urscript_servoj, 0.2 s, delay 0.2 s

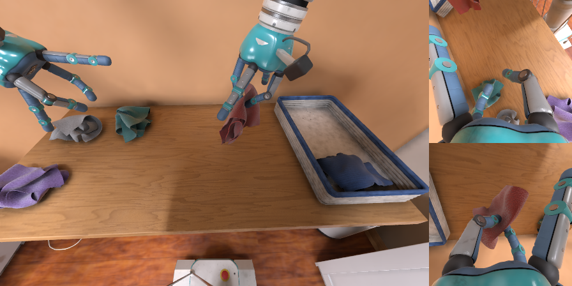R joints 62 33 -64 98 73 -81 17, 432 -64 176, 1 21 -98, 57 80 18, 1, tips 0 -7 122, 98 0 106, 0 8 122, -97 0 107. L joints 76 76 -102 107 -50 36 -150, 411 255 186, 2 -59 -81, -97 -20 12, 30, tips 0 13 123, 98 0 107, 0 -30 123, -99 0 106. Torso joints 632. Base. Head 0 48. Camera 155 0 354, 67 0 -74, 0 -100 0
servoj([1.0886, 0.5748, -1.1226, 1.7058, 1.2732, -1.4161, 0.3002]) # right
rq_move(252) # right
set_thumb([0.000, -0.007, 0.122]) # right
set_index([0.098, 0.000, 0.106]) # right
set_middle([0.000, 0.008, 0.122]) # right
set_ring([-0.097, 0.000, 0.107]) # right
servoj([1.3263, 1.3195, -1.7814, 1.8684, -0.8740, 0.6240, -2.6217]) # left
rq_move(194) # left
set_thumb([0.000, 0.013, 0.123]) # left
set_index([0.098, 0.000, 0.107]) # left
set_middle([0.000, -0.030, 0.123]) # left
set_ring([-0.099, 0.000, 0.106]) # left
set_torso([0.632])
set_base([0.000, 0.000, 0.0000])
set_head([0.0005, 0.8382])

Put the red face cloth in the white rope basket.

servoj([1.1263, 0.5547, -1.0739, 1.7364, 1.2976, -1.4957, 0.5866]) # right
rq_move(255) # right
set_thumb([0.000, 0.002, 0.117]) # right
set_index([0.099, 0.000, 0.106]) # right
set_middle([0.000, -0.002, 0.116]) # right
set_ring([-0.098, 0.000, 0.106]) # right
servoj([1.0828, 1.3167, -1.5424, 1.8115, -0.6949, 0.6656, -2.9248]) # left
set_thumb([0.000, 0.014, 0.124]) # left
set_index([0.099, 0.000, 0.106]) # left
set_base([0.000, 0.000, -0.0004])
set_head([0.0023, 0.8378])
